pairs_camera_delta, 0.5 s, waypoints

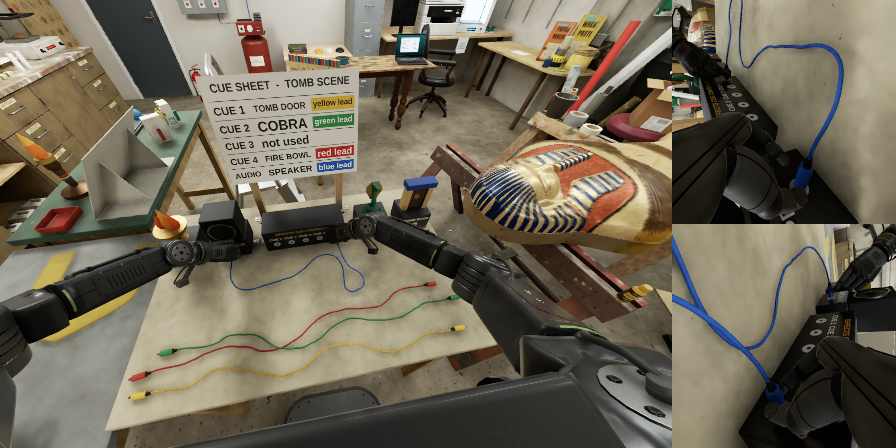R 2 53 802, -6 13 99, -98 19 -9, 2, tips 13 29 104, 13 49 106, 6 37 58, -8 34 51, -18 33 46. L -346 99 740, -24 6 97, -97 -1 -24, 15, tips 13 -20 104, 12 -59 105, 5 -37 62, -8 -34 55, -18 -33 50. Base. Camera 683, 0 -65 -76

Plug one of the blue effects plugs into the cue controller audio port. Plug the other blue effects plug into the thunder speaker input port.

R: position x=+1 y=-2 z=+3 rotation rx=-0.3 ry=+0.3 rz=+0.0 grip=-2 thumb thumb_x=+2 thumb_y=+23 thumb_z=-9 index index_x=+5 index_y=-24 index_z=-11 middle middle_x=+0 middle_y=+0 middle_z=-2 ring ring_x=+0 ring_y=+1 ring_z=-2 little little_x=+0 little_y=+0 little_z=-1 | L: position x=+1 y=-5 z=-20 rotation rx=+9.9 ry=-1.0 rz=+1.4 grip=-1 thumb thumb_x=+0 thumb_y=+0 thumb_z=+0 index index_x=+0 index_y=+0 index_z=+0 middle middle_x=+0 middle_y=+0 middle_z=+1 little little_x=+0 little_y=+1 little_z=+1 | base forward=+0 left=+0 turn_left=+0.0
